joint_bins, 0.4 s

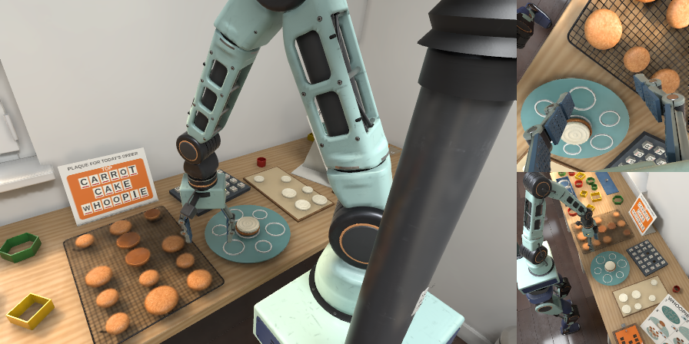R joints -32 19 -13 133 -6 24 60, 384 98 111, 11 -8 -99, 57 82 -1, 90. Torso joints 425. Base. Camera -157 360 647, 69 -53 -50, -59 -80 3

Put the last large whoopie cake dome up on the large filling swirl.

113 142 153 115 142 133 128 173 128 128 128 128
